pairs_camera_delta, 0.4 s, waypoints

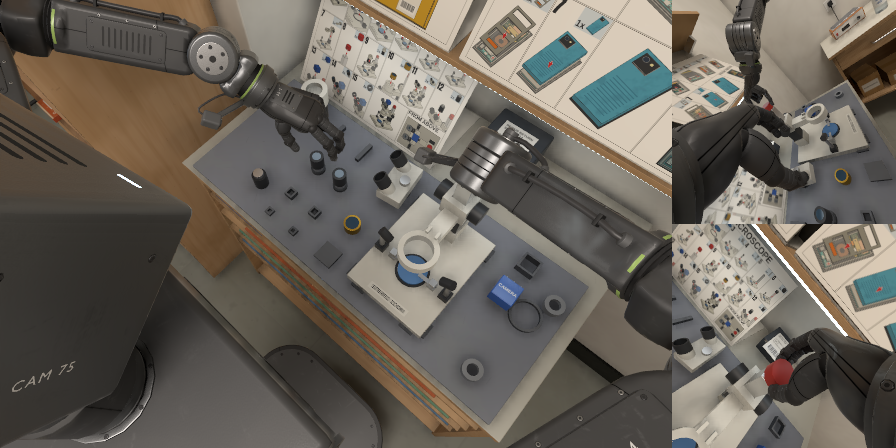R 216 -80 722, 3 40 92, 48 -81 34, 28, tips 11 18 104, 21 59 106, 6 60 105, -8 33 51, -17 33 46. L -34 -119 733, 29 49 83, -89 -18 41, 59, tips 13 -3 104, 20 -75 106, 5 -75 105, -8 -34 55, -17 -33 50. Base. Camera 883, -5 -42 -91

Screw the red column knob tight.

R: position x=+0 y=-2 z=+0 rotation rx=+3.1 ry=+22.2 rz=+47.4 grip=-15 thumb thumb_x=+3 thumb_y=+20 thumb_z=-5 index index_x=-2 index_y=-10 index_z=-3 middle middle_x=+0 middle_y=-11 middle_z=-3 ring ring_x=+0 ring_y=+0 ring_z=-2 little little_x=+0 little_y=+1 little_z=-2 | L: position x=+0 y=-1 z=+0 grip=+1 thumb thumb_x=+0 thumb_y=+1 thumb_z=+0 middle middle_x=+0 middle_y=+0 middle_z=+0 ring ring_x=+0 ring_y=+0 ring_z=+0 little little_x=+0 little_y=+0 little_z=+0 | base forward=+0 left=+0 turn_left=+0.0
